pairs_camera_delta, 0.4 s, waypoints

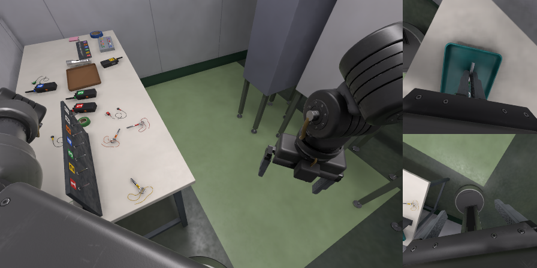R 201 104 425, 0 65 76, 94 27 -23, 110. L -630 323 668, -6 69 72, -78 -48 40, 7. Base. Camera 744, 0 -65 -76

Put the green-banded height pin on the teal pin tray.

R: position x=+1 y=+0 z=+0 | L: position x=-1 y=+6 z=+4 rotation rx=+0.0 ry=-0.1 rz=+0.0 grip=-2 | base forward=+0 left=+0 turn_left=+0.0
